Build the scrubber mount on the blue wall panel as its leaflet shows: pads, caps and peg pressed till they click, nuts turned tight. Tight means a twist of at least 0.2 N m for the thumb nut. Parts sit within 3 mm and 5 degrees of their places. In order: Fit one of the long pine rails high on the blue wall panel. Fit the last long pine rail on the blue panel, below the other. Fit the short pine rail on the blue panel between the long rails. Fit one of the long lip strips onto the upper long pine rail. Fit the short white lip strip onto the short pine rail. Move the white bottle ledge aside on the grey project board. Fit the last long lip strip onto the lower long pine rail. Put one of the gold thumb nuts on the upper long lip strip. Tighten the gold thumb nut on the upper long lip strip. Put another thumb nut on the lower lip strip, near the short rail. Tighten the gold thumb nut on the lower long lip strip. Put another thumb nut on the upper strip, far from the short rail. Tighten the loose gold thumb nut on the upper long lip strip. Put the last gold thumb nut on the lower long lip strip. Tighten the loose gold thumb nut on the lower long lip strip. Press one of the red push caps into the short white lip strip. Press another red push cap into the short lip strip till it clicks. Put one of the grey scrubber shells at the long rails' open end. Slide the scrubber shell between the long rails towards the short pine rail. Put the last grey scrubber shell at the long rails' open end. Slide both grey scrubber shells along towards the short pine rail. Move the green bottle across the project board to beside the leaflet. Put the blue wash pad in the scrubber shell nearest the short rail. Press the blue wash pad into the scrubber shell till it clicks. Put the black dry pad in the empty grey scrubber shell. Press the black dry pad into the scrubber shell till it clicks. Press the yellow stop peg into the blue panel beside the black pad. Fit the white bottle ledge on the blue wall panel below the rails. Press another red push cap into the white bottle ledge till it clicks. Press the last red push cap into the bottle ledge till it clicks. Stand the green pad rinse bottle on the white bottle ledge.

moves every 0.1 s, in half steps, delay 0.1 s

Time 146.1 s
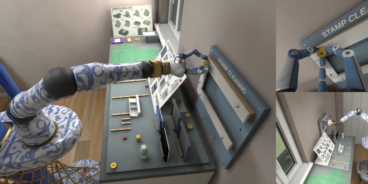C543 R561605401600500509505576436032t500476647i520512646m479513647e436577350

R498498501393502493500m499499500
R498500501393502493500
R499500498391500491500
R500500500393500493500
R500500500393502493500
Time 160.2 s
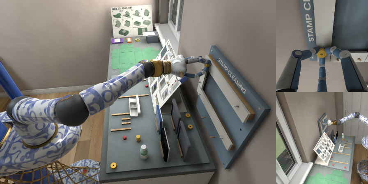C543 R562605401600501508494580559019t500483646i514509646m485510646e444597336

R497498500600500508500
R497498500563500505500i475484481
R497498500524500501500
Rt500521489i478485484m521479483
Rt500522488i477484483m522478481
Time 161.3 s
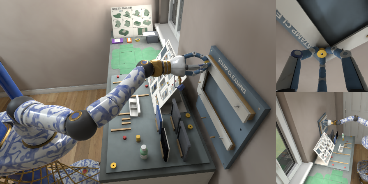C543 R562605401600501508493547588023t500481647i516511647m484511647e447610333

R500500500393500493500t500496500i504501500m496502500
R500500500390500492500t500496500i505501500m496502500
R499500498390500492500m497501500
R499500498393500493500
R500500500393500493500
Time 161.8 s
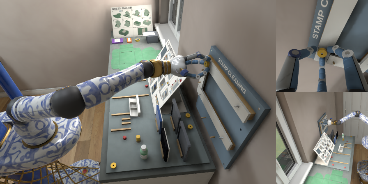C543 R562605401600500508499599510033t500476647i521512647m479513647e441589340

R500500500393502493500
R500498500393502493500
R498498501393500493500
R499498498390500492500
R499500498391502491500
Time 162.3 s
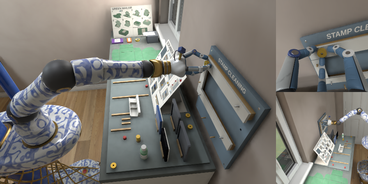C543 R562605401600500509507554416034t500475647i521513647m479513647e435574355

R500500500391502491500
R500500500393502493500
R498498501393500493500
R498500501393500493500
R500500500391502491500
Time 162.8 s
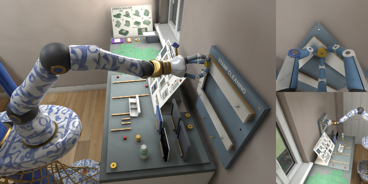C543 R562605401600500509508458410034t500475647i521513647m479513647e431568368

R500498500391502491500
R500500500393502493500
R499500498393500493500
R500500500391500491500
R500500500391502491500
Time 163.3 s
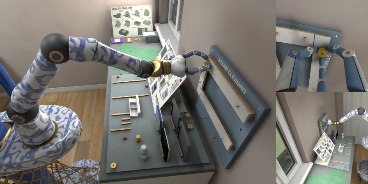C543 R562605401600501508502403477034t500475647i521513647m479513647e429567376

R500500500393502493500
R500500500391500491500
R499498498391500491500
R500500500391502491500
R498500501391502491500
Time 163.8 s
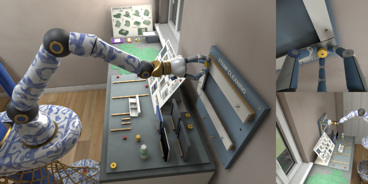C543 R562605401600501509494436576034t500475647i521513647m479513647e426568389

R498500501391500491500
R500500500391500491500e493512539
R502500499393502490500
R500500500401502491500
R498498501437500495500
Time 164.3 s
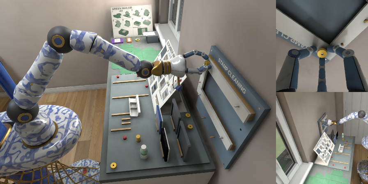C543 R562605401600501508492521598034t500475647i521513647m479513647e425570398

hold
R500500497497502500500
hold
hold
hold
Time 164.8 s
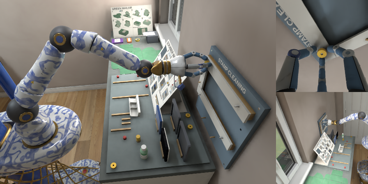C543 R561605401600501508493548588034t500475647i521513647m479513647e424572402

hold
hold
R499498498
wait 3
R500500500503500500500t500505500i496497500m504497500
R501500502506498501500
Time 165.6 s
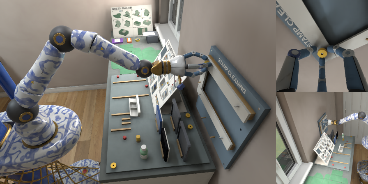C543 R561605401600501508493547588034t500475647i521513647m479513647e424571402

R503500500507498499500t500505500i496497500m504497500
R502500499513500500500t500505500i495498500m504497500
R499500498542500504500t500505500i495498500m501500500
R499498498573500507500t500501499i498500499m502499499
R502500499593500509500t500509495i488493493m512492493
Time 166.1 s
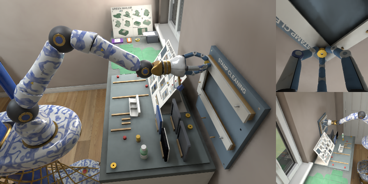C543 R561605401600501508492525596023t500482647i517510648m482511647e425571400

R500498500603500508500t500517490i478487485m523485485
R500498500606500509500t500523487i471484480m528481480
R499498498606500509500i473485481
R499498498606500509500m525481481
R499500498606500509500
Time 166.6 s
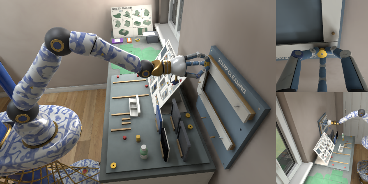C543 R562605401600501508495429570019t500483646i515508646m485511646e427567387

R497500497606498509500
R497500497606498509500
R497500497606500509500
R497500497604500510500
R497500497606500509500
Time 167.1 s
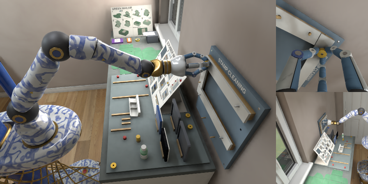C543 R562605401600501508502402481019t500483646i516508646m485511646e429567377

R497500497606500509500m524480482
R497500497606500509500
R497500497606500509500e512510451
R497500497604500507500
R497500497604500507500
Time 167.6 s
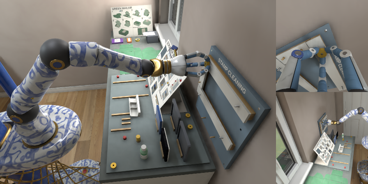C543 R562605401600501508507460408019t500483646i516508646m486510646e432569366

R499500498607500507500i472487482m523479482
R499500498607500507500
R499500498607500507500
R499500498606500509500i471488481m521477481
R497498497607500507500
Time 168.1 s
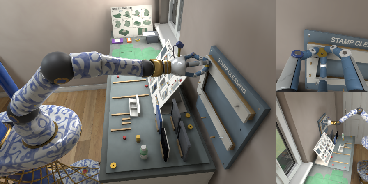C543 R562605401600501508506546411020t500483646i517506646m488512645e434573357

R497498497600500508500i468491481m519474482
R498498494563500505500i467493481m520480484
R498500494524500501500i466493480
R499500496
Ri468494481m524482482
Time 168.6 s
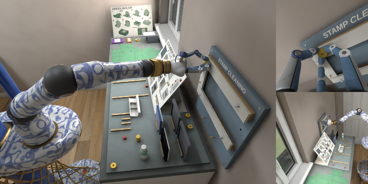C543 R562605401600501508503587450019t500483646i516504646m483507646e437579348

R499502498508500501500
R499502498547500503500i470495482m526482481
R499502498580500506500
R499502498563500505500i469497482e516540466
R499502498527500501500i468499482m524476481
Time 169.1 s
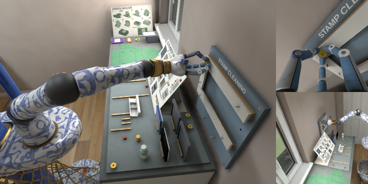C543 R562604401600501508500599484018t500484645i516502645m484511646e439583344

Ri467501482m523474481
hold
R500504500508500501500t501520489i467503482m522473480
R500504500548500505500
R500502500582502508500t501520489i466504482m522472480
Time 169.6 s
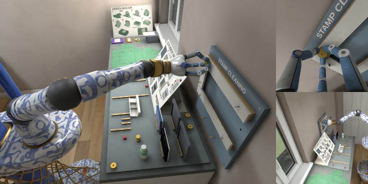C543 R562604401600501509500600495018t500485645i516502645m485512646e440586342

R500502500565502506500
R500502500527500501500t501519489i466506482m521471479
hold
Rt501519489i466507482m520469479
R498502501508500501500
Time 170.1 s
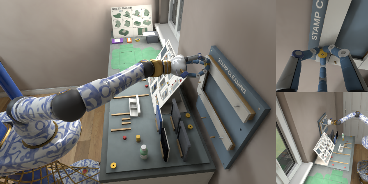C543 R562604400600501508497595530018t500485645i516502645m485513646e442593337

R498502501534500503500t501519489m520468478
R500502503556500505500
R500502503545500504500
R498506504520500502500t501517491m527477477
Rt500512494i481487485m521506493
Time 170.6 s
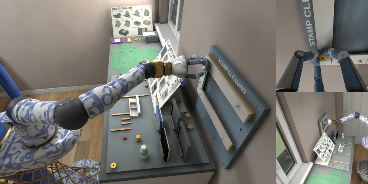C543 R563605397600501507495583556004t500494640i505506642m489488637e444599335

R492500522i484486487
Rt500508495i487491490m515502494
Rt500503498i495500497m505501498
Rt500499499i502505501m499499498
Rt500499499i502508502m499500499
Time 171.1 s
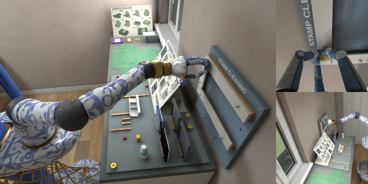C543 R562605398600501507495582556003t500493642i506499640m489488638e444600334

Rt500499499m499501499
Rt500500499i499508501
Rt500496500i505507502m496506502
Rt500489502i510511503m493512505
Rt500486503i512513503m492519508
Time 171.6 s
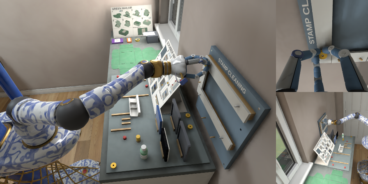C543 R562605400600501508495583556019t500484643i517505644m485490638e444600335

Rt500486503i510513502m490522509
Rt500493502i504506501m491518506
Rt500499501i500500501m497510502
Ri498497500m501503500
Rt500502500i498497500
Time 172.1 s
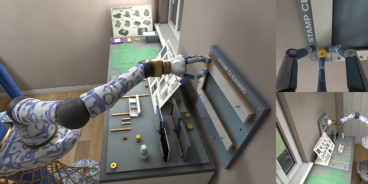C543 R562605401600501508495583556041t500472646i524515647m475514647e444600335

hold
Rm501499500
hold
Rt500501500i499500500m501499500
R500500500497500500500t500504499i495497498m505497498
R500500500489500499500t500501500i499500500m501500500
R500500500453500497500t500504499i495497498m505497498
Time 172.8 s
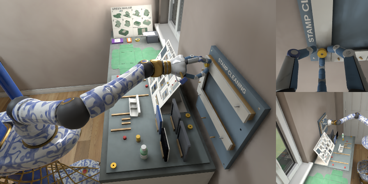C543 R562605401600501508495585553031t500476646i520512645m480512645e444599335

R498500501417500493500t500499501i502501501m498501501
R498498501396500490500
R500498500391500491500
R500500500390500492500
R499500498390502492500
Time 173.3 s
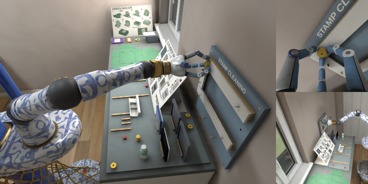C543 R562605401600500509502594467034t500475647i522512646m478512646e439583345

R499498498389502491500
R500498500397500492500
R500498500435500497500
hold
R499500498497502500500
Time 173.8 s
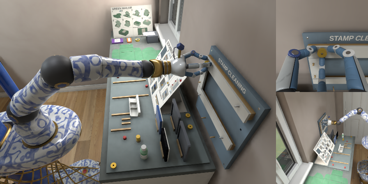C543 R562605401600501508507550414034t500475647i522512646m478512646e435574354

hold
R500500500
R500500500501500502500t500503500i498499500m502499500
R500500500504500502500t500505500i496498500m504498500
R500498503506500501500t500505500
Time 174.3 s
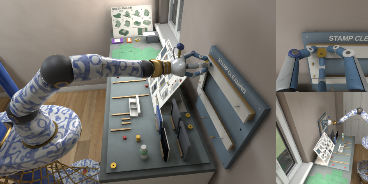C543 R562605401600501508506551414030t500478647i520512646m480512646e435574355

R501500502507500499500t500505500i496498500m504498500
R500500500511500501500t500506500i496498500m504498500
R499500498534500503500t500501499i496498500m504498500
R500500497561500504500t500500499i501500500m504498500
R502500499579500508500t500510496i489494495m510494495
